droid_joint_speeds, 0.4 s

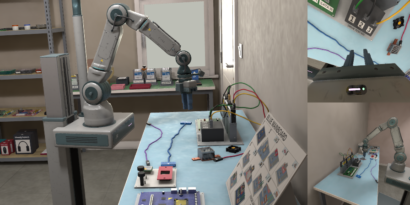R joints 3 16 7 116 -10 44 -34, 501 7 162, 7 -8 -99, 70 -71 10, 29. Torso joints 539. Base. Camera 811 -1696 571, -26 94 -22, 97 25 -5

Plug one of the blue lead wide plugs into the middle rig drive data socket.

[0.13, 0.20, -0.21, 0.06, -0.75, 0.06, -0.62, 0.33, 0.000, 0.000, 0.000, 0.000]
